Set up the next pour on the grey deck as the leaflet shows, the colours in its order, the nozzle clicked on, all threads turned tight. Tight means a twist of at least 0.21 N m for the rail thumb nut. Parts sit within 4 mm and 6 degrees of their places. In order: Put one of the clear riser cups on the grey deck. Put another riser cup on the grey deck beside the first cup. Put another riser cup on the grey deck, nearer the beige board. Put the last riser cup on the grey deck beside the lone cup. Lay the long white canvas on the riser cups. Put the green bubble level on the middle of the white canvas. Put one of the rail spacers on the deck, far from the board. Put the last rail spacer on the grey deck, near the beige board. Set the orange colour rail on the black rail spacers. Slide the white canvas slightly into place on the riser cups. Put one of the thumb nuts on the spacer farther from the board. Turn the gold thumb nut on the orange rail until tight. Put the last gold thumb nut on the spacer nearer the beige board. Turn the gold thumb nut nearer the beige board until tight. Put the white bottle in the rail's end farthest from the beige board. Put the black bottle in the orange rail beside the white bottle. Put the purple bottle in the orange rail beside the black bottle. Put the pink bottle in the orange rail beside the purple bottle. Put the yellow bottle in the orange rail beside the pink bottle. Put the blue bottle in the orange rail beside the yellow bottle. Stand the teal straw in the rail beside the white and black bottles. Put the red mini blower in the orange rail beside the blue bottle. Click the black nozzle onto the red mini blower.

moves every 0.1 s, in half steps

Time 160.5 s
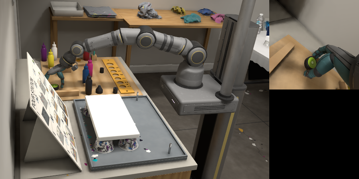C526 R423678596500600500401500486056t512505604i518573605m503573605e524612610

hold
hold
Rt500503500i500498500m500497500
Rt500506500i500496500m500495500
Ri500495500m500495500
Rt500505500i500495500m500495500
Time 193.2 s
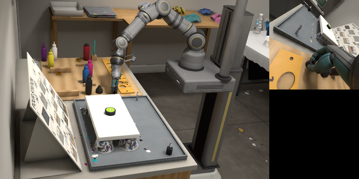C526 R495676599500600500488500401016t513525604i518553605m504553605e543593676

R500494500i499492497m500496498
R503470497500504500500i499491497m500495498
R507442491500510500500
R520432475500522500500
R533440459500534500500
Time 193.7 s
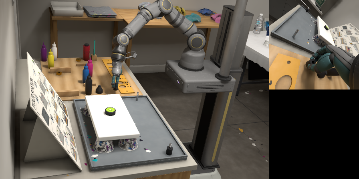C526 R496670598500600500484500401014t513526604i518552605m503552605e546589675

R546452447500544500500
R555462444500550500500
R565462446500552500500
R571464451498552501500
R577462457498552501500
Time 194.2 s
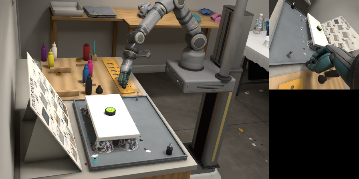C526 R507662588500600501454501411014t513526604i518552605m503552605e561577664

R580464462498550501500
R573476471498544501500
R557492482498534501500
R537502490500522500500
hold
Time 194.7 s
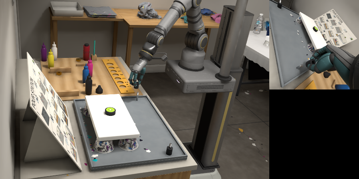C526 R520659582500600500432500427014t513526604i518552605m503552605e578571656

hold
hold
hold
hold
R503500503496500500500
R509500505494500500500
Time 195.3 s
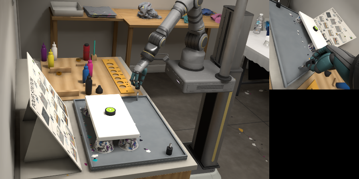C526 R521659582500600499430499428014t513526604i518552605m503552605e579571655

R509500505492500501500
hold
R501500502497500499500
R499498503
hold
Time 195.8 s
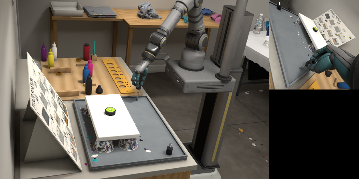C526 R522659582500600497430498428014t513526604i518552605m503552605e579570656

hold
R498502501
R498508501
R498514501
R498518501
R501522502
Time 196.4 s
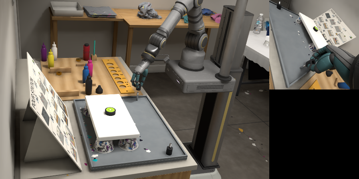C526 R522661582500600497430498428014t513526604i518552605m503552605e579571656

R499524503
R499530503
R499536503
R498540501
R500542500
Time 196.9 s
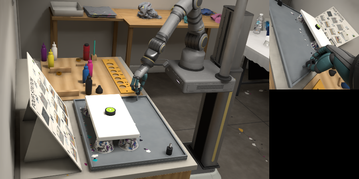C526 R522667582500600497430498428014t513526604i518552605m503552605e577573653

R500542500
R501542502
R499532503
R499522503
R499512503
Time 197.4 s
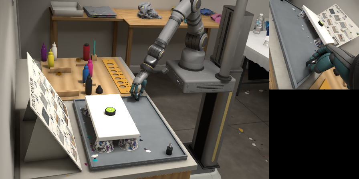C526 R522674582500600497430498428014t513526604i518552605m503552605e576575649

hold
hold
hold
hold
Rt500506498i500496498m500498499
Rt500499500i500499500m500499500
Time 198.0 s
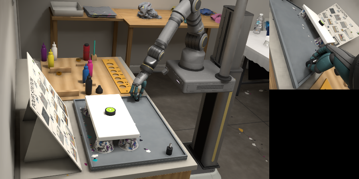C526 R522675582500600497430498428015t512525604i518553605m503553605e576575649

Ri500501500m500501500
Rt500499500i500501500m500502500
Rt500498500i500502500m500502500
Rt500497500i500503500m500503500
Rt500492500i500509500m500509500
Rt500487500i500514500m500513500
Rt500483500i500517500m500516500
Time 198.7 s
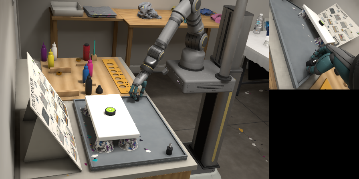C526 R522675582500600497430498428034t512517604i518563606m503563605e576575649

Rt500481500i500517500m501518500
Rt501484501i500516500m501517500
Rt501489500
hold
hold
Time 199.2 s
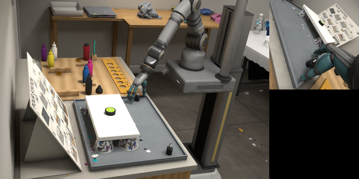C526 R522675582500600497430498428077t513495605i518585606m504584605e576575649

hold
hold
R499482503
R497456503
R484436519500504500500
R465432546500512500500
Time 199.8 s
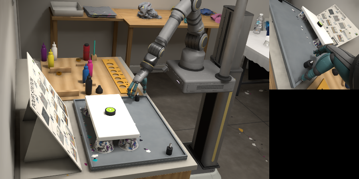C526 R522670582500600496430497429078t513494605i518585606m504584605e576574651

R444446576502518499500
R431466598502522499500
R424482614502524499500
R426492622502524499500
R429496625502526499500
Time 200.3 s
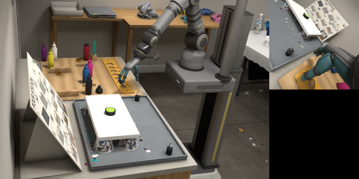C526 R510663600500600497421498439078t513494605i518585606m504584605e576570661

R435498629502524499500
R442498630502524499500
R447498633502524499500
R454496634502524499500
R460498638502524499500
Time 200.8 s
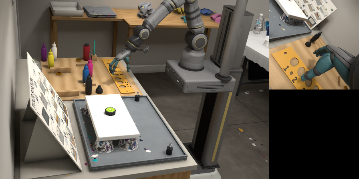C526 R498663625500600498412499452078t513494605i518585606m504584605e575569671

R467498640503524501500
R474498641504524500500
R482508623504522499500
R490526594502516499500
R496536560502510499500
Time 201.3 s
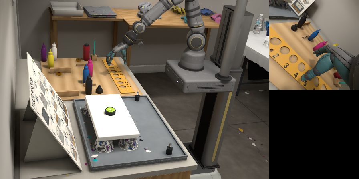C526 R493663650500600500406500466078t513494605i518585606m504584605e576568678

hold
hold
R499504503500502500500
hold
hold
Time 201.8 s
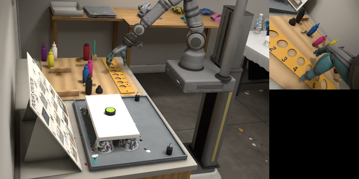C526 R493667653500600500405500469078t513494605i518585606m504584605e574568680

hold
R501522502
R503542501
R502564499
R502568499
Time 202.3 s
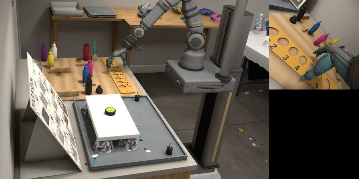C526 R493672653500600500405500469078t513494605i518585606m504584605e571570680

R500552500
hold
R498512501
hold
hold
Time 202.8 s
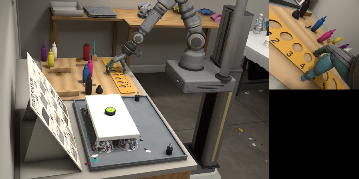C526 R493679653500600500405500469078t513494605i518585606m504584605e566572680

R500500500
Rt500503500i500498500m500498500
Rt500505500i500496500m500495500
hold
Rt499504500i500497500m500495500
Rt499505500i500496500m500495500
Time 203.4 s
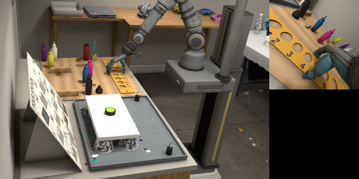C526 R493679653500600500405500469066t513500605i518579606m504579605e566572680

Rm500499500
Rt500501500i500501500
Rt500507501i499497501m500498500
hold
Ri500496500m500496500
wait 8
R498500501
hold
hold
hold
hold
R498498501
hold
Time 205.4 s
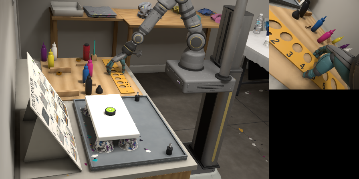C526 R493678653500600500405500469064t513502605i518578606m504578605e566572680

hold
Rt500506500
Rt500506500i500498500
Rt500507500i500497500m500498500
R500500500t500508500i500495501m500497500
Rt500509499i500495500m500496499
Rt500509499i500494500m500496500
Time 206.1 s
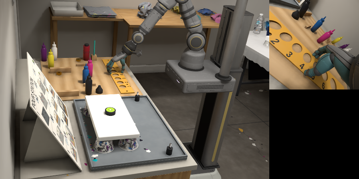C526 R493678653500600500405500469054t513508605i518573606m504575605e566572680

Rt501510499
Rt501511499i500495500m500495500
Rt501512499i500494500
Rt501513499i499493500m500494500
Rt501515499i499492500
hold
Rt501517498i500491499m500493499
hold
Rt501519497i500489499m500492499
Rt501521497
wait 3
R498494501
R498488501
R498480501
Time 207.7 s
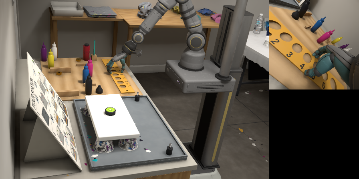C526 R493677653500600500405500469054t512508605i518573605m504575605e567572680

R500472500
R500452500
R499428498
R495402481
R491392456
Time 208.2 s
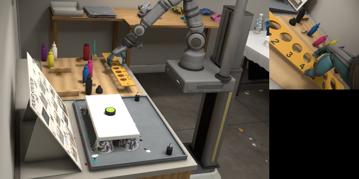C526 R493665652500600500405500469054t512508605i518573605m504575605e574569679

R487408417
R487434387
R492464366
R498484354
R508496351
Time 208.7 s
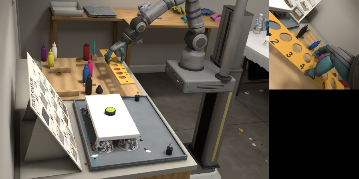C526 R492655629500600500405500469054t512508605i518573605m504575605e577568670

R517500352
R527502352
R534502353
R544502356
R550502360
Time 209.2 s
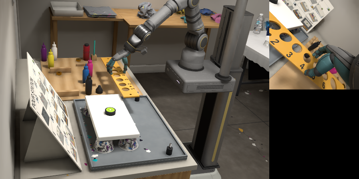C526 R497656601500600500405500469054t512508605i518573605m504575605e575572657

R557502361
R562502364
R567502366e506532439
R573502370
R577502373
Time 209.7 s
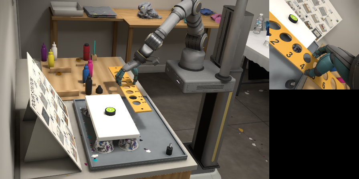C526 R510657574500600500405500469054t512508605i518573605m504575605e576578645

R580502376
R584502376
R587502377
R588502379
R587504384
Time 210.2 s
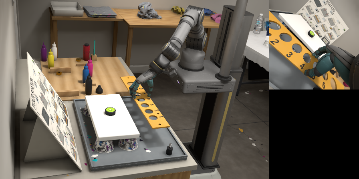C526 R526657550500600500405500469054t512508605i518573605m504575605e579587632

R577514401
R560522423
R537522453
hold
hold
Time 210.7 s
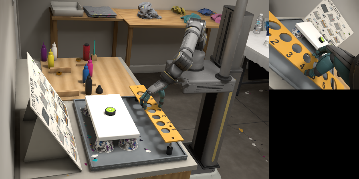C526 R536661537500600500405500469054t512508605i518573605m504575605e582599622

hold
hold
R499498503
hold
hold
R497496503
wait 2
R504506505498504501500
R507514506498506501500
R509514505
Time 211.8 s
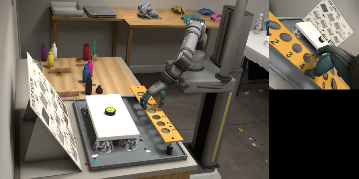C526 R536662538500600500405500470054t512508605i518573605m504575605e583599622

hold
hold
hold
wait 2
R495498498
R490498497
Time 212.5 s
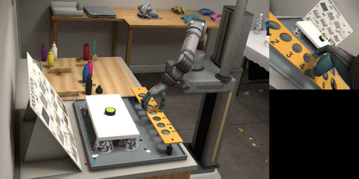C526 R537663538499600499404499471054t512508605i518573605m504575605e583599622

R490498497
hold
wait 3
R498500501
R498502501
R498504501
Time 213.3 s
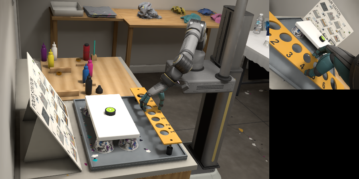C526 R536663537499600499404499471054t512508605i518573605m504575605e582600622

R498506501
R498508501
R498510501
R499512503
R499514503
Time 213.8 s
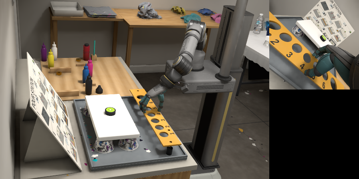C526 R536665537499600499404499471054t512508605i518573605m504575605e582601621

R499514503
R499514503
R499514503
R499514503
R499512503
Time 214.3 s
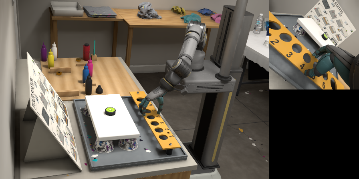C526 R536668537499600499404499471054t512508605i518573605m504575605e582602621

R501510502
R499498503
hold
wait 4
R501488502
R501478502
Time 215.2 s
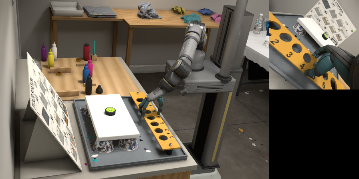C526 R536669537500600499404499471054t512508605i518573605m504575605e582602621

R501468502
R498464501
R498464501
R498466501
R499474503
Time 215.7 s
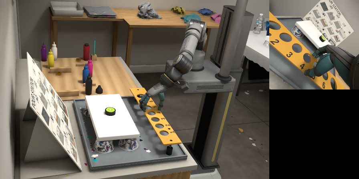C526 R536663537499600499404499471054t512508605i518573605m504575605e582600622

R499482503
hold
hold
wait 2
R501500502
R501504502
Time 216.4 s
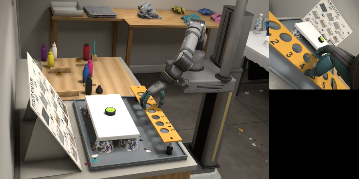C526 R536661537499600499404499471054t512508605i518573605m504575605e582600622

R501508502
R501512502
R501512502
R499514503
R499514503
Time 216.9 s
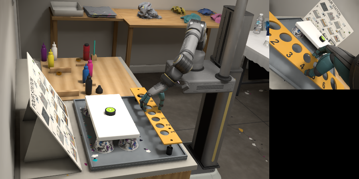C526 R536663537499600499404499471054t512508605i518573605m504575605e583600621

R499514503
R499514503
R499514503
R499514503
R499514503
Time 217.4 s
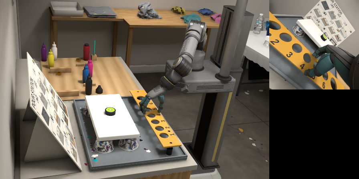C526 R536667537499600499404499471054t512508605i518573605m504575605e583601621

R499514503
R499512503
R501512502
R500510500
R499498503
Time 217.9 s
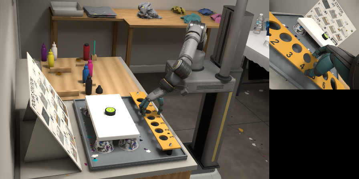C526 R536669537499600499404499471054t512508605i518573605m504575605e583602621

hold
hold
hold
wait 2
R500488500
R500478500
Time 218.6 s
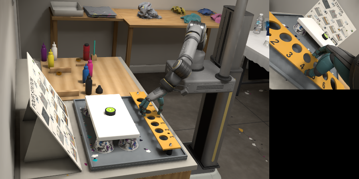C526 R536668537499600499404499471054t512508605i518573605m504575605e583602621

R500468500
R499464503
R499464503
R499466503
R499472503
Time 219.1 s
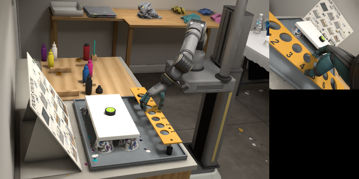C526 R536662537499600499404499471054t512508605i518573605m504575605e583600622

hold
hold
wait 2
R500500500
R498504501
R498508501
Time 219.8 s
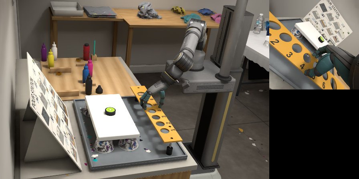C526 R536661537499600499404499471054t512508605i518573605m504575605e583600622

R499512503
R499512503
R499514503
R499514503
R499514503
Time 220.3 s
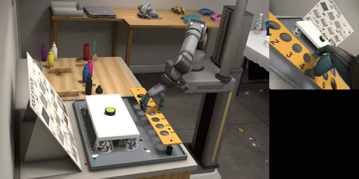C526 R536664537500600499404499471054t512508605i518573605m504575605e583601621

R501514502
R501514502
R499514503
R499514503
R499512503
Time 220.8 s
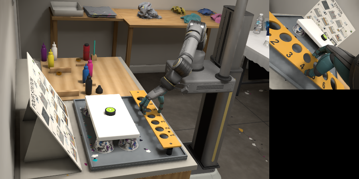C526 R536667537499600499404499471054t512508605i518573605m504575605e583601621

R498512501
R498512501
R498510501
hold
hold
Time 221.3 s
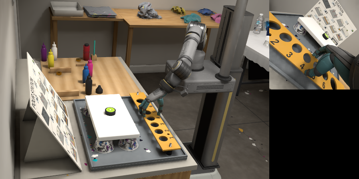C526 R536670537499600499404499471054t512508605i518573605m504575605e583603620

hold
hold
R501500502t502518498i499490500m500493499
Rt501503502i500501502m500501501
Rt501487500i500510500m500510500
R499500503t501483499i500515499m500514500
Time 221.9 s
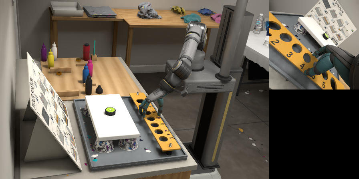C526 R536670537499600499404499471064t512504606i518578607m504581606e583602620

Rt501479496i500514497
Ri500509498
Rt500495498i500503499
Rt499500500
Rt500501501
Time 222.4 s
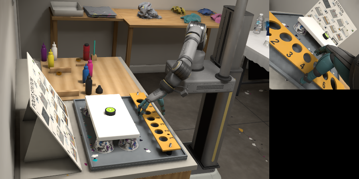C526 R536670537499600499404499471081t512488603i518589604m504590605e583602620

hold
hold
hold
hold
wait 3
R499480503500502500500
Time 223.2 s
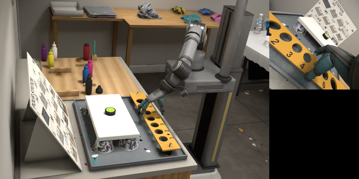C526 R536670537499600499404499471081t513489603i518589604m504590605e583602620

R497450503
R483430511496510500500
R460428524490522502500
R436444538484534502500
R421462546479542502500
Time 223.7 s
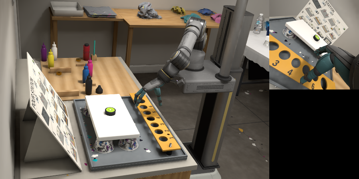C526 R530659540498600494402497483081t513489603i518589604m504590605e582598623

R416478548479546502500
R414486549479548502500
R412490550479548502500
R413490552477548503500
R415490551477548503500
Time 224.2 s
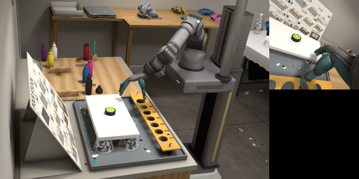C526 R513656549493598481401496515081t513489603i518589604m504590605e578596625

R415490551477548503500
R416500548479546502500
R420518547479544502500
R436542538483536500500
R456562526
